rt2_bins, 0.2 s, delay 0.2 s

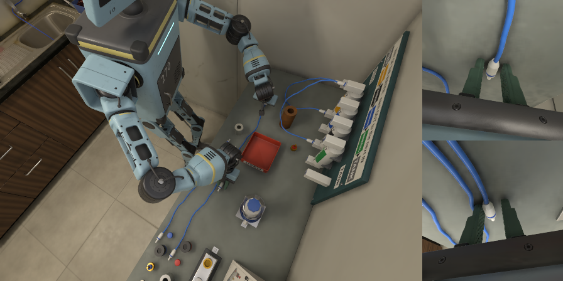R 382 -375 15, -11 -41 -90, 97 -26 1, 26. L 513 120 15, 11 41 -90, -96 26 0, 25. Base. Camera 490 -573 935, -21 40 -89, 96 25 -12

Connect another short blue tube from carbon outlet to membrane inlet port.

0 128 128 128 128 128 128 255 128 128 128 128 128 128 254 128 128 128
